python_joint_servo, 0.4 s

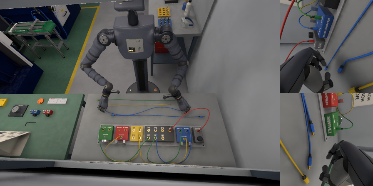R joints 19 48 -50 115 -7 -82 28, 485 -318 60, 13 -65 -75, 97 23 -4, 9, tips 18 30 106, 17 65 108, 7 43 74, -10 41 66, -22 39 60. L joints 4 34 -18 108 -15 -82 17, 482 413 55, -9 64 -76, -99 -12 1, 9, tips 17 -30 106, 18 -64 108, 7 -44 74, -10 -40 66, -21 -39 60. Torso joints 807. Base. Camera 891 113 1053, -49 -8 -87, -4 100 -8
right.servo_j([0.338, 0.836, -0.880, 2.011, -0.123, -1.430, 0.485])
right.gripper.move(0.009)
right.move_thumb(0.018, 0.030, 0.106)
right.move_index(0.017, 0.065, 0.108)
right.move_middle(0.007, 0.043, 0.074)
right.move_ring(-0.010, 0.041, 0.066)
right.move_little(-0.022, 0.039, 0.060)
left.servo_j([0.073, 0.600, -0.312, 1.885, -0.261, -1.435, 0.299])
left.gripper.move(0.009)
left.move_thumb(0.017, -0.030, 0.106)
left.move_index(0.018, -0.064, 0.108)
left.move_middle(0.007, -0.044, 0.074)
left.move_ring(-0.010, -0.040, 0.066)
left.move_little(-0.021, -0.039, 0.060)
torso.move(0.807)
base.move(0.000, 0.000, 0.000)

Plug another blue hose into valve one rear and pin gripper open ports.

right.servo_j([0.373, 0.660, -0.876, 1.882, -0.260, -1.691, 0.566])
right.move_thumb(0.018, 0.029, 0.107)
right.move_little(-0.021, 0.039, 0.060)
left.servo_j([0.089, 0.584, -0.371, 1.847, -0.388, -1.463, 0.308])
left.move_thumb(0.017, -0.029, 0.107)
left.move_index(0.017, -0.064, 0.108)
left.move_little(-0.021, -0.039, 0.059)
base.move(0.000, 0.000, 0.001)
